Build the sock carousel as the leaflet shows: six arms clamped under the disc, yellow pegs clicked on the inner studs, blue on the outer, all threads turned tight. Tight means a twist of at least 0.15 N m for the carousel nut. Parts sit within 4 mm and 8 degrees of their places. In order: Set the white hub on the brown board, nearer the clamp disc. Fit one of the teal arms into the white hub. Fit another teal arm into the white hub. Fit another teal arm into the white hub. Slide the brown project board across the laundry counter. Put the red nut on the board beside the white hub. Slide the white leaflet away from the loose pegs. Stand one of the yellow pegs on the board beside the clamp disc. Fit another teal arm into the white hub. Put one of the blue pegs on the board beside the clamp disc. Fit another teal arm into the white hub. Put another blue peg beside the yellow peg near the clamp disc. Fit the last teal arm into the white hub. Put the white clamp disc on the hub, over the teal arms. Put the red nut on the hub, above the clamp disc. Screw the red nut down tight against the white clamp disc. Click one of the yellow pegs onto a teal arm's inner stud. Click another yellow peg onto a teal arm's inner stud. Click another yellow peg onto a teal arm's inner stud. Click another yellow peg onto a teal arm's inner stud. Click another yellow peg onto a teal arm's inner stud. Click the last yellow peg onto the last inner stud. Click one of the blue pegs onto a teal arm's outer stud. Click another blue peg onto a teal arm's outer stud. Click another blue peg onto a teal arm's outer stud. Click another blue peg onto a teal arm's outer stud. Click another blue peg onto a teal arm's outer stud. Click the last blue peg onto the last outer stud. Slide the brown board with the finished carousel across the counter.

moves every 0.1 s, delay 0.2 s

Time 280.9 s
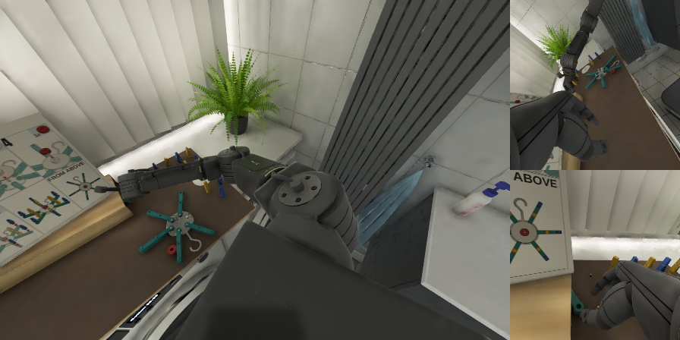C547 R386631343451587488476500597014t513521605i513558605m505537563r492534555l482533550e488587339 L371595236500600500454501411014t512479604i512442605m506464562r492466555l482467550e402541157 E437547

R491518497
R491518497t500503500
R493514498t500505500i500497501
R496509499i499497501
Rt500504500i500496500
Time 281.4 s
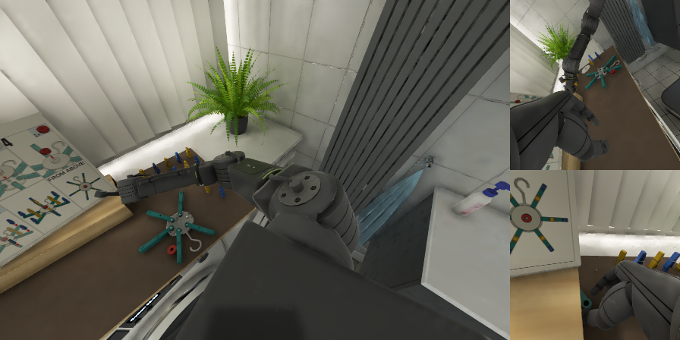C547 R383637342452587488477501597012t513522605i513558605m505537563r492534555l482533550e485589335 L371595236500600500454501411014t512479604i512442605m506464562r492466555l482467550e402541157 E437547

Rt499504500i500494500
Rt499504500i500494500
Rt500501499i500498499
Rt501506498i501494498m500500499
Rt502511496i502490496m500500497r500500497l500500498
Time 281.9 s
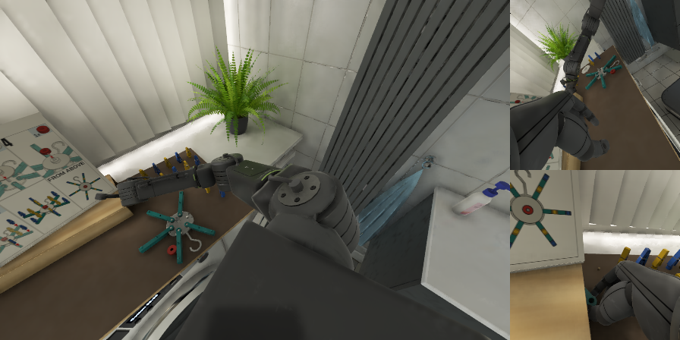C547 R382639342451587488477500597005t512527605i513554606m505537563r492534555l482533550e483590334 L371595235500600501454501411014t512479604i512442605m506464562r492466555l482467550e402541157 E437547

Rt501514496i502488496
Rm500500497l501500498
Ri502488496m500500497r500500498l501500498
Rt501510497i501490497r500500498
R501498500t501505499i500496499m500500497r500500498l500500498
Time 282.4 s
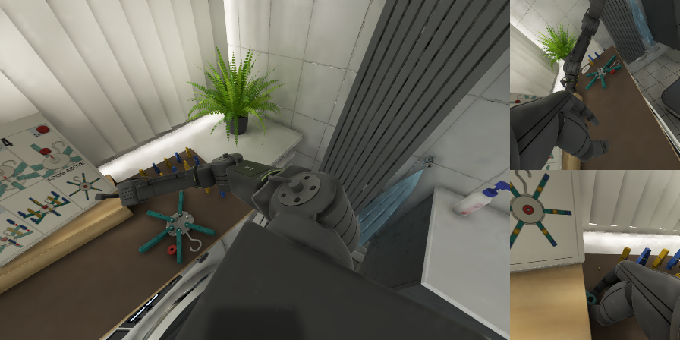C547 R382639342451587488477500597003t513529604i513552605m505537559r492534552l483533548e483590334 L371595236500600500454501411014t512479604i512442605m506464562r492466555l482467550e402541157 E437547

R502497500r500500498
R502495501m500500498r500501498l500501499
R503493502r500501499
R504492502
R505492503
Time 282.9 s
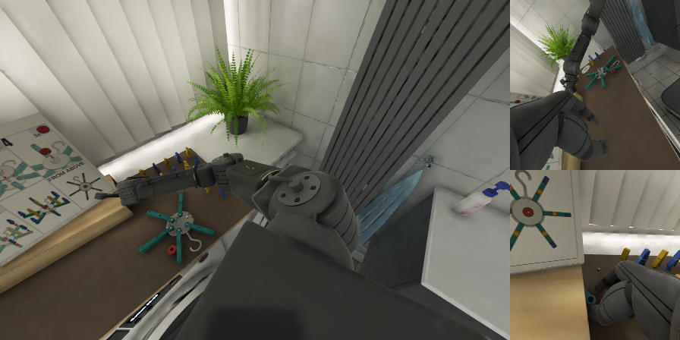C547 R382638342451587488477500597004t513528605i513553605m505537555r492534549l482533545e484590334 L371595236500600501454501411014t512479604i512442605m506464562r492466555l482467550e402541157 E437547

R505492504
R506492504
R507492505
R509493508
R511495509e508495508
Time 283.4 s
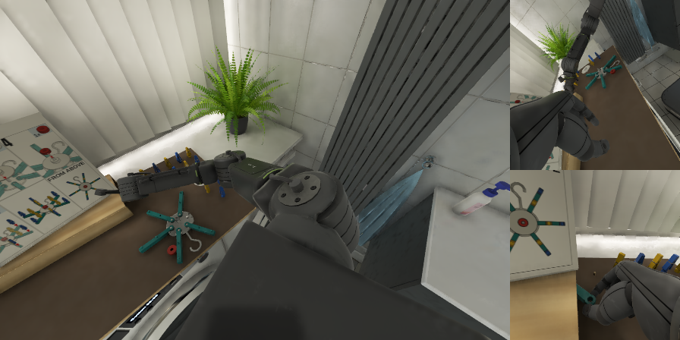C547 R383635344451587488477500597004t513528605i513553605m505537555r492534549l482534545e485589336 L371595235500600501454501411014t512479604i512442605m506464562r492466555l482467550e402541157 E437547

R512497510
R513498511
R513499511
R513500511
R512500510
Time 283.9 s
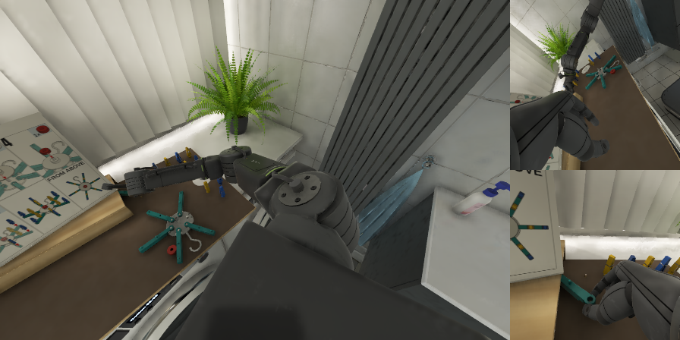C547 R387633347451587488477500597004t513528605i513553605m505537555r492534549l482534545e489587339 L371594235500600500454501411014t512479604i512442605m506464562r492466555l482467550e402541157 E437547

R510497508
R506493504
R503488502
R502482501
R501477500
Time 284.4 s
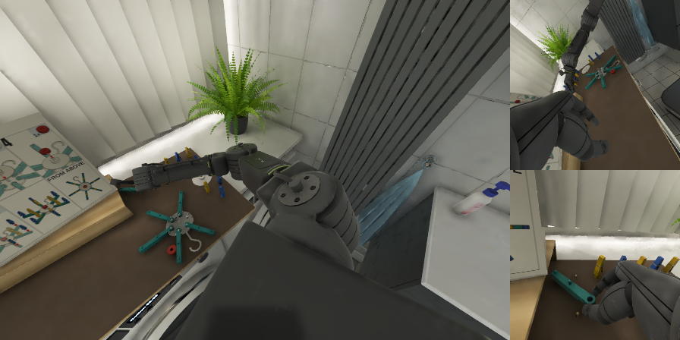C547 R391632351451587488477500597004t513528605i513553605m505537555r492534549l482534545e493587341 L371594235500600500454501411014t512479604i512442605m506464562r492466555l482467550e402541157 E437547

R501473500
R504473498e501488506
R510475495
R521480487501499500500
R533486475500497500500t500506498i501494498r500501500
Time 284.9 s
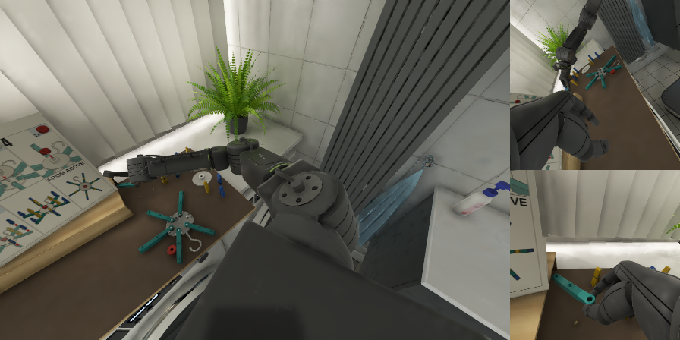C547 R391623351451587488477500597004t513528605i513553605m505537555r492534549l482534545e494584343 L371594236500600500454501411014t512479604i512442605m506464562r492466555l482467550e402541157 E437547

R539491461500494500500t500507498i501493498r500501499l500501499
R538495446500489500500t500508497i501491497m500501499e526500508
R531498433500483500500t501510497i502490497m500501498r499501498l500501499e516502504
R524500424500479500500t501511496i502489496l500500499e507504500
R519500419499477499500t500513495i502488496l500500499
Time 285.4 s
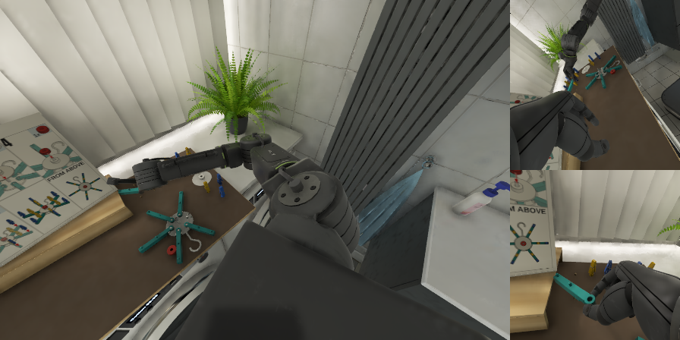C547 R404618337452586486470499595004t513528604i513552605m505537554r492535549l482535544e503582347 L371594235500600500454501411014t512479604i512442605m506464562r492466555l482467550e402541157 E437547

R517500417499476499500t500508497i501493498
R516500417499475500500
R513501430499478500500t499496503i499504503m500499509r500498508l501498507
R509501455t499497503i499502503
Rt500499502i500500502l500499505
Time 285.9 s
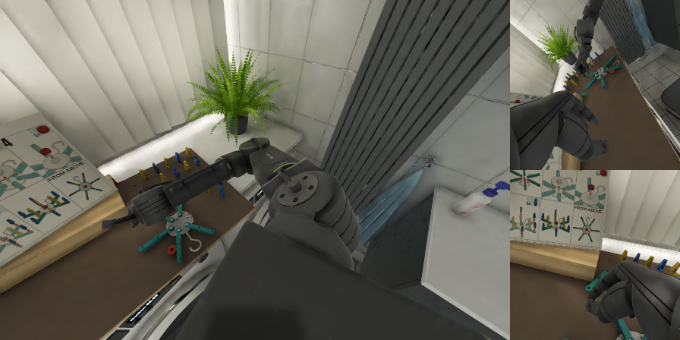C547 R411618305459587471441499581000t513536602i514545603m506538553r491536548l482535543e503585346 L371595236500600500454501411014t512479604i512442605m506464562r492466555l482467550e402541157 E437547

Rt500504501i501495500
Rt501504499i501494498
Rt501510496i502489496m500500499r500500499l500500499
Rt501512496i502488496m500500497r500500497l501500498
Rt501508497i501492497r500500498
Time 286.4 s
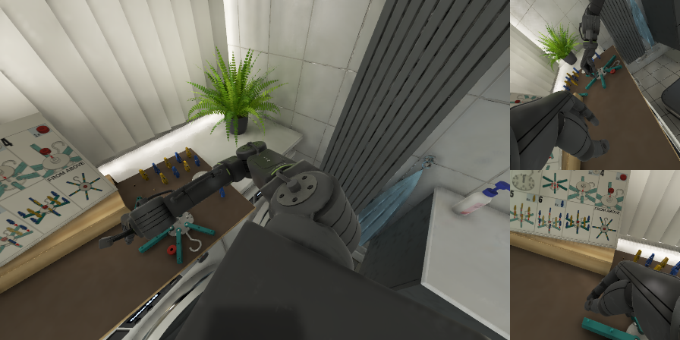C547 R413619296462587467435500576000t513535605i514544606m505537562r491534555l482533550e501587344 L371595236500600500454501411014t512479604i512442605m506464562r492466555l482467550e402541157 E437547

Rt501500499i500499499m500500499
Rt500488500i498512501m500500502r500500502l500500501
Rt500484499i498519501m500500503
Ri498520501
Rt500491500i499511499l500500501
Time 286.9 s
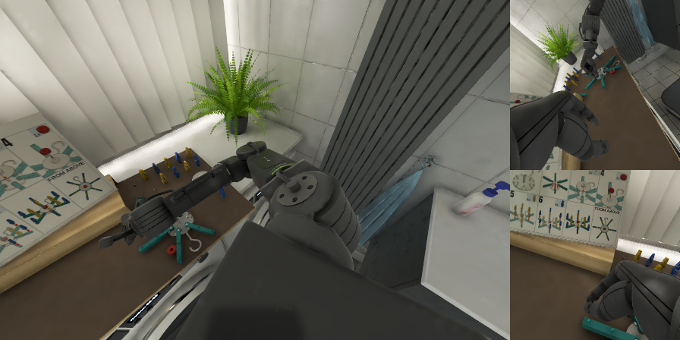C547 R413619296462587467435500576000t513529605i514547606m505537561r491534554l482533549e501587344 L371595236500600500454501411014t512479604i512442605m506464562r492466555l482467550e402541157 E437547

Ri500504498
Rt500499500i500500499
Ri500499499
hold
R501496500
R501486500
R502476502501499500500e495483507
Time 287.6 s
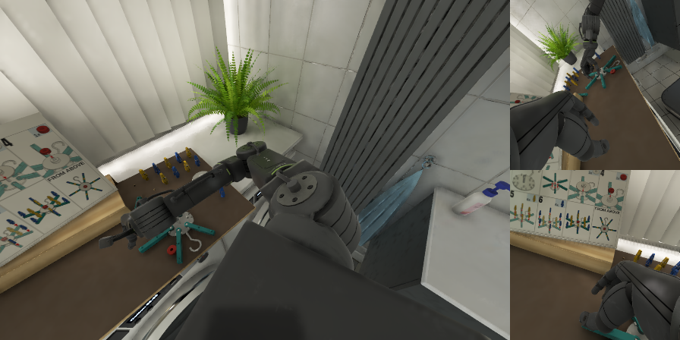C547 R413619296462587467435500576018t512518604i513560605m506537562r491534555l482533550e501587344 L371595236500600500454501411014t512479604i512442605m506464562r492466555l482467550e402541157 E437547

R503471508503497498500e495470512
R505473519506493494500e500459517
R508483535511487489500e512456520
R512495551515481485500e522460518
R515504563520477483500e529467516
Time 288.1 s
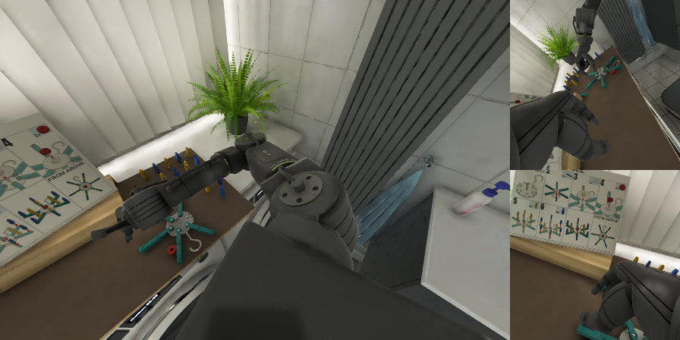C547 R413611299465588469432499574018t512518604i513560605m506537562r491534555l482533550e500580348 L371595236500600501454501411014t512479604i512442605m506464562r492466555l482467550e402541157 E437547

R516510569523475483500e528473512
R516512566523475485500
R514511556521478488500
R510507536514486493500
R506503518
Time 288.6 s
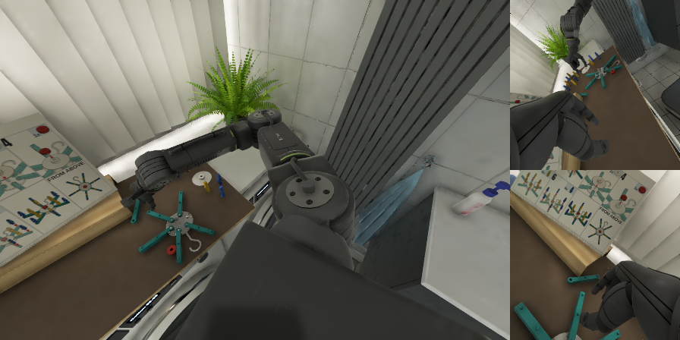C547 R419613323493599488413500549018t512518604i513560605m506537562r491534555l482533550e510566353 L371594236500600500454501411014t512479604i512442605m506464562r492466555l482467550e402541157 E437547

hold
hold
hold
R485505504501491502500
R468512509502481504500t500504500i500496500
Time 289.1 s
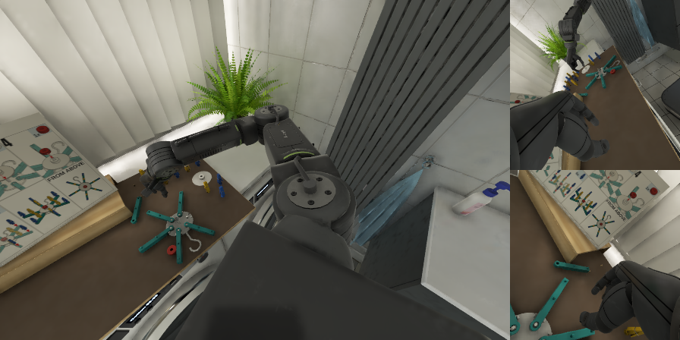C547 R422614333500600500408500538018t512518604i513560605m506537562r491534555l482533550e514564354 L371594236500600500454501411014t512479604i512442605m506464562r492466555l482467550e402541157 E437547

R451519514502471506500
R442522517501466508500i500496500
R439524519501465509500i500499500
R440523520500466510500t501505499i501494499m500500499r500500499l500500499
R450523517500472510500t500499500i500501500m499500500r500500501l501500500
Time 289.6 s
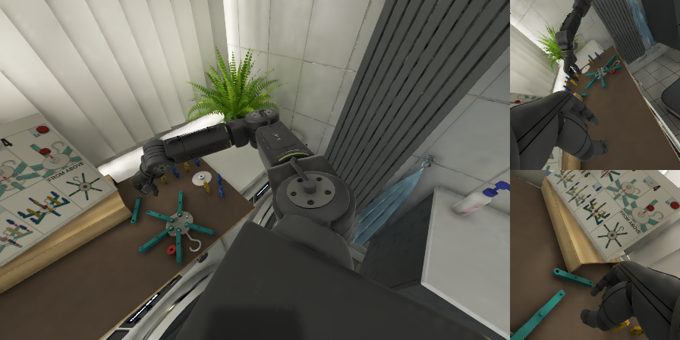C547 R408620337496600500401496512013t512521604i513557605m506537562r491534555l482533550e506567353 L371594236500600500454500411014t512479604i512442605m506464562r492466555l482467550e402541157 E437547

R462521513500479509500t500503499i500496499r501500500
R477514507t500499501i499501501m500500501r500500501l500500501
R489508503500494504500t500502500i500498500r500500499
Rt501507498i501493498m500500498r500500498l500500498
Rt500500501i500501500m500499500r500501500l501500500
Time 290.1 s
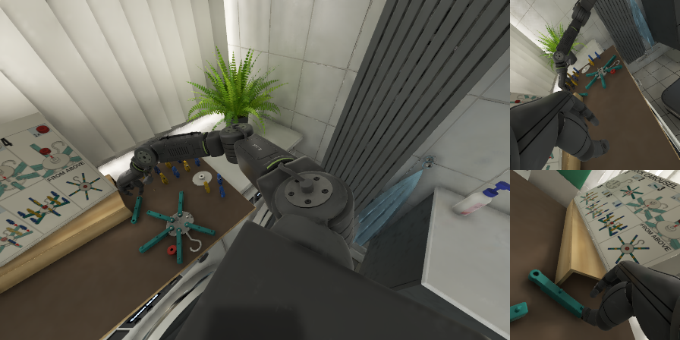C547 R389629343487599496404486475009t513524604i513554605m505537562r492534555l482533550e490574345 L371595235500600500454501411014t512479604i512442605m506464562r492466555l482467550e402541157 E437547

Rm500500501r500500501
Rt499496501m500500501l500500501
hold
Rt500499500
hold
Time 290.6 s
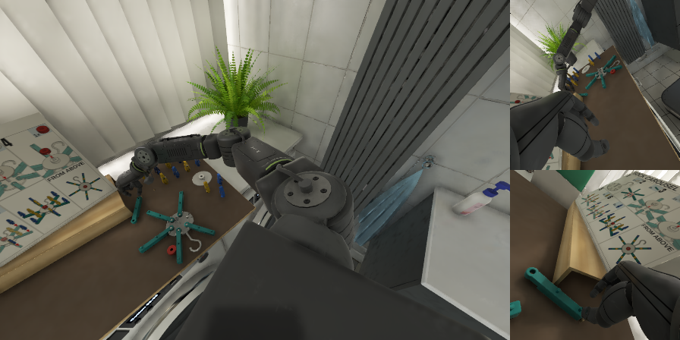C547 R388630343485599496405484473009t512524604i513555605m505537563r492534555l482533550e488575344 L371594235500600500454501411014t512479604i512442605m506464562r492466555l482467550e402541157 E437547

R502499499
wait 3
R502507499
R502515499
R502521499500501500500
R501521499t500504500i500498500
R501516500t500506500i500496500
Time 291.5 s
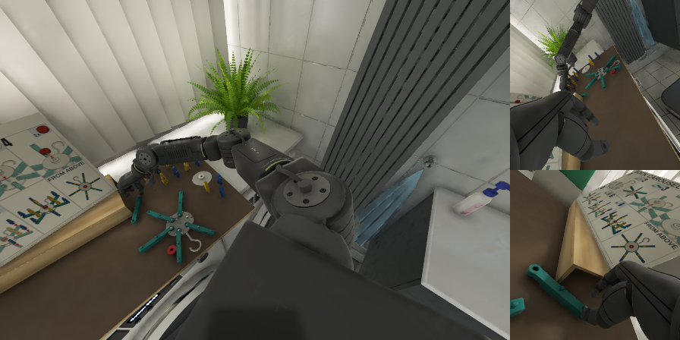C547 R388633343485599496405484473010t512523605i513555605m505537562r492534555l482533550e488576344 L371594235500600500454501411014t512479604i512442605m506464562r492466555l482467550e402541157 E437547

R501510499t500506500i500496500
R501505499t500505500i500495500
Rt500502499i500498499
Rt501507498i501493498m500500499r500500499l500500499
Rt502512496i502489496m500500497r500500497l500500498
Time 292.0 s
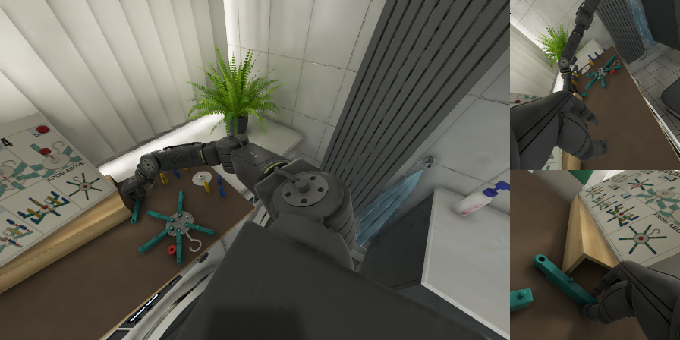C547 R388638343485599496405484474004t512528605i513552606m505536562r492534555l482533550e487580342 L371594235500600500454501411014t512479604i512442605m506464562r492466555l482467550e402541157 E437547

Rt502514495i502487495l501500498
Rm500500497r500500498l501500498
Rm500500497r500500498l501500498
Ri502488496r500500498
Rm500500497r500500498l500500498
hold
